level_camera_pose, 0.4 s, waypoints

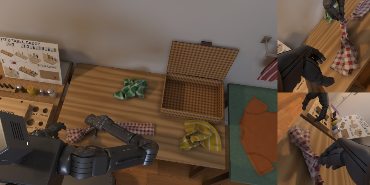R -270 1313 449, 1 100 8, -88 -3 48, 0, tips 13 39 105, 18 43 106, 3 39 106, -10 38 102, -23 40 92. L -450 1319 401, 0 100 0, -41 0 -91, 49, tips 13 -9 104, 17 -70 105, 3 -70 106, -10 -70 102, -23 -72 92. Base. Camera 1420, 1 89 45, 100 -1 0
R432828362501600508412497548000t500500500i500500500m500500500r500500500l500500500 L387830350500600500459500409049t500500500i500500500m500500500r500500500l500500500 B500500500

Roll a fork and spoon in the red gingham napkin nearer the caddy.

R434824370501600505419498558000t501515494i499490496m501495497 L387830350500600500459501409049
